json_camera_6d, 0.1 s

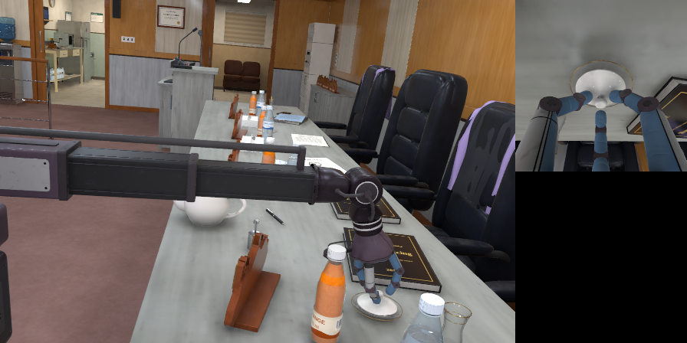R 264 262 989, 22 93 29, 42 -36 84, 31, tips 0 -23 146, 21 11 147, -20 11 147. Camera 547, 9 -96 -27
{"arm": {"position": [0.264, 0.262, 0.989], "rotation": [-0.881, 0.061, 0.469, 0.420, -0.355, 0.835], "gripper": 0.031, "thumb": [0.000, -0.023, 0.146], "index": [0.021, 0.011, 0.147], "middle": [-0.020, 0.011, 0.147]}}

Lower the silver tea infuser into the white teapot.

{"arm": {"position": [0.263, 0.258, 0.989], "rotation": [-0.881, 0.061, 0.469, 0.420, -0.355, 0.835], "gripper": 0.031, "thumb": [0.000, -0.023, 0.146], "index": [0.020, 0.011, 0.146], "middle": [-0.020, 0.011, 0.147]}}
